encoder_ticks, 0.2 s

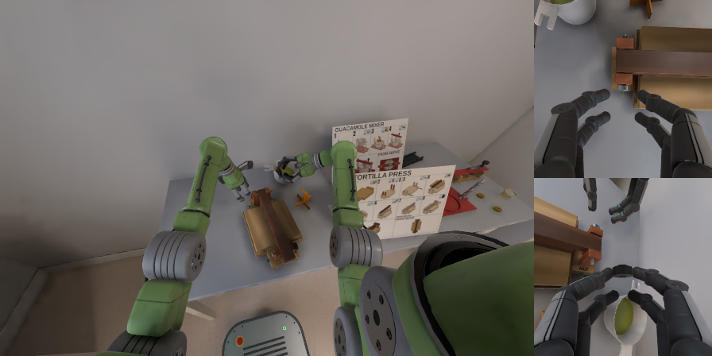R joints 21 -6 84 26 85 -109 -1, 620 -202 188, 43 65 -62, 76 10 64, 23, tips 18 -20 147, 18 19 147, -18 14 146, -18 -14 146. L joints -16 14 75 15 57 -119 67, 586 -26 140, 4 -30 -95, -99 -13 0, 36, tips 18 26 147, 18 -26 147, -18 -26 147, -18 26 147. Torso joints 734. Base. Camera 112 -18 730, 66 -15 -74, -22 -98 0
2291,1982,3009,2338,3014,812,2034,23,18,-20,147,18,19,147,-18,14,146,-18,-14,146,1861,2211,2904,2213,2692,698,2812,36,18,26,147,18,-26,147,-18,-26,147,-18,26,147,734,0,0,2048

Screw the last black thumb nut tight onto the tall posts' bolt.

2292,1958,2969,2356,2996,854,1978,8,18,-16,146,18,16,146,-18,13,145,-18,-13,145,1856,2207,2880,2223,2675,727,2795,36,18,26,147,18,-26,147,-18,-25,147,-18,25,147,734,0,0,2048
